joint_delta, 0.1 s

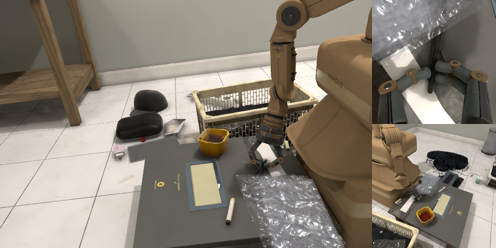R joints 33 105 77 104 30 -131, 334 -65 147, 33 27 -90, 90 -39 21, 5, tips 0 -11 108, 10 8 109, -10 7 109. Torso joints 11. Camera 525 676 708, 2 -89 -46, -99 4 -12

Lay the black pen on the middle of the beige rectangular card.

R502491508496499502495t500504497i500496498m500498499
